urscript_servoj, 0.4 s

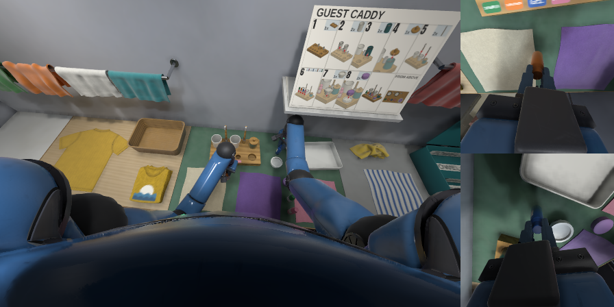R joints 6 28 61 0 -90 49, 598 -275 93, 0 -1 -100, -82 -57 0, 20. L joints -29 1 109 0 -110 15, 387 41 145, -1 0 -100, -25 -97 0, 20. Torso joints 794. Base. Camera 94 4 901, 47 3 -88, 7 -100 0
servoj([0.1121, 0.4916, 1.0726, -0.0053, -1.5622, 0.8478]) # right
rq_move(201) # right
servoj([-0.5137, 0.0165, 1.9001, 0.0036, -1.9225, 0.2627]) # left
rq_move(202) # left
set_torso([0.794])
set_base([0.000, 0.000, 0.0000])

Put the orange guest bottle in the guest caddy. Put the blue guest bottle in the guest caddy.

servoj([0.1121, 0.4913, 1.0736, -0.0052, -1.5631, 0.8478]) # right
rq_move(218) # right
servoj([-0.3724, 0.1732, 1.7109, 0.0032, -1.8867, 0.0206]) # left
rq_move(218) # left
set_base([0.000, 0.000, -0.0001])
